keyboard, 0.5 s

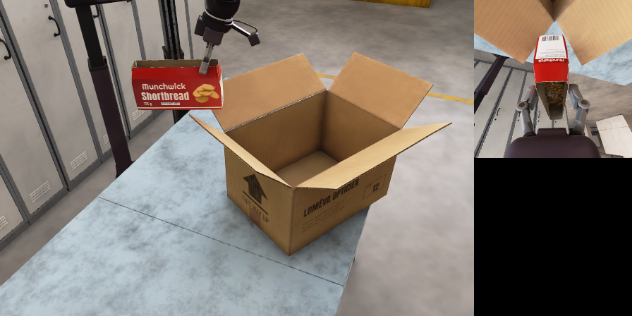R -90 411 888, -33 94 1, -5 -1 -100, 48. Camera 1687, -2 61 79, 100 3 0

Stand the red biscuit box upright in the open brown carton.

> d117 f1 s8 x10
